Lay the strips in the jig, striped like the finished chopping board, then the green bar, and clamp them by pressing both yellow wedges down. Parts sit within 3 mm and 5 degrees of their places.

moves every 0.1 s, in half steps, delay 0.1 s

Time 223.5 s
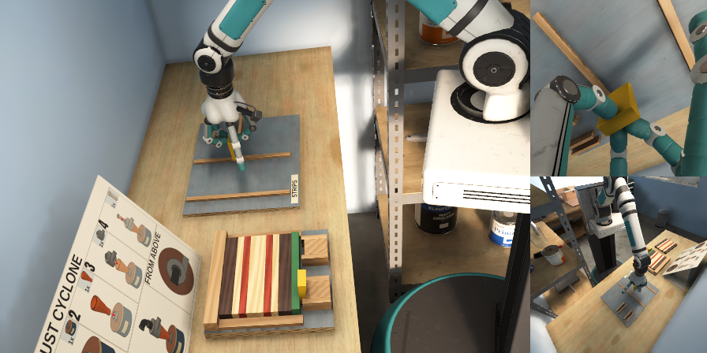C542 R447722531497600506400497502015t500484632i597468640m508512632r491513632l401468640e518588502

R548498407503500501500
R548498407
R548498407502500499500
R548500407503500501500
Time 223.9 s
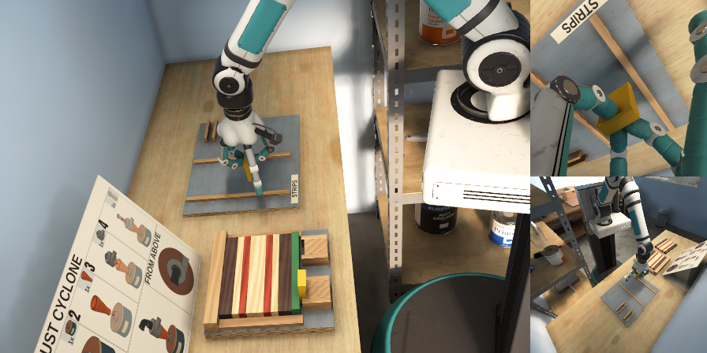C542 R457721510496600509400495502015t500484632i597468640m508512632r491513632l402468640e524580492

R548500407503500501500
R549498409503500501500
R549498409503498501500
R548498407503498501500
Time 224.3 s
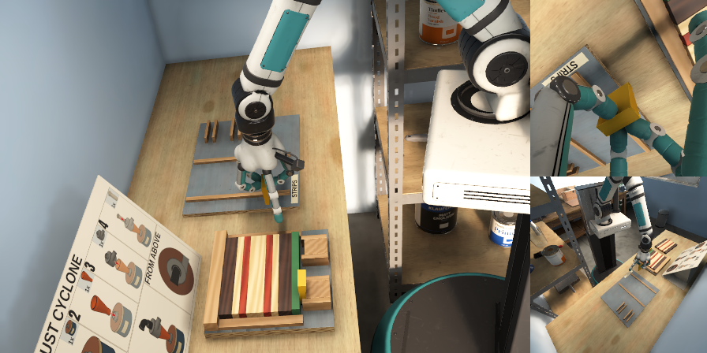C542 R468722489495599512400494502015t500484632i597468640m508512632r491513632l402468640e529575481

R547498408503500501500
R549498409503500501500
R548498411
R538500426500500500500
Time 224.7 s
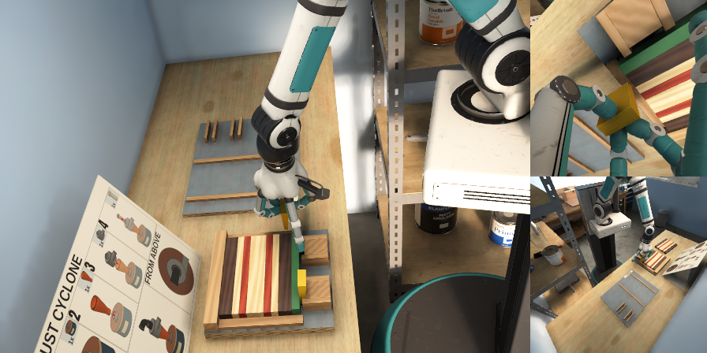C542 R478721468493599515400493501015t500484632i597468640m508512632r491513632l402468640e534572470

R529500446500500500500
R517498472500500500500
hold
hold
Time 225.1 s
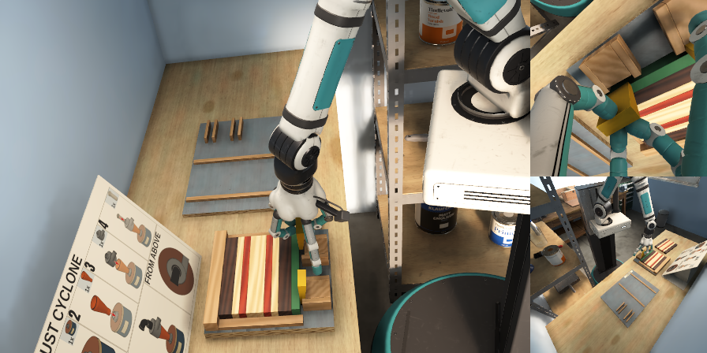C542 R484722455493598516400493501015t500484632i597468640m508512632r491513632l402468640e537572464

hold
hold
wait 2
R501498504m500497499
hold
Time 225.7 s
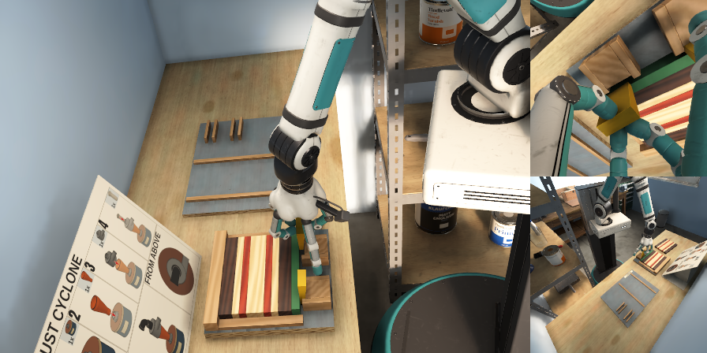C542 R484722455493599516400493501015t500484632i597468640m508512632r491513632l402468640e537572464

hold
hold
R503504497499504503500
R505510496499506503500
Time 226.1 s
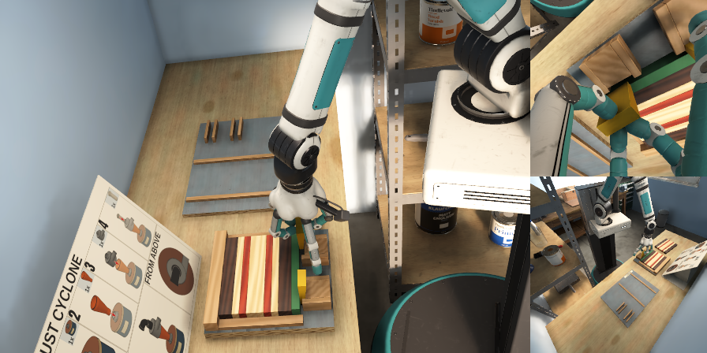C542 R484722456493599516400493501015t500484632i597468640m509512633r491513632l402468640e537572464

R504512499498504501500
R502512499
R502508499496502500500
R502504499492500501500
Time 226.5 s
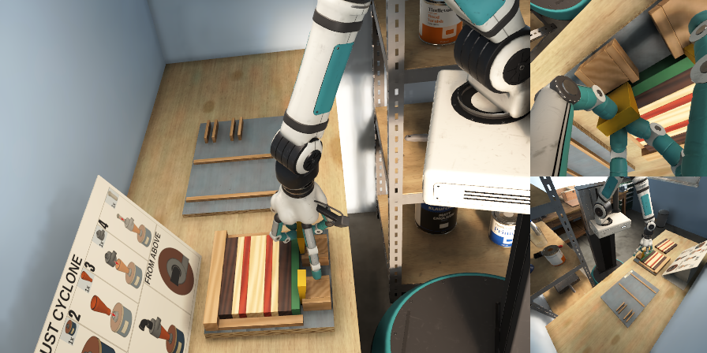C542 R485725455493599514400492504015t500484632i597468640m509512633r491513632l402468640e535573463

R503506507483500500500
R503510514475500501500
R499516513482500503500
R498522507r499498499
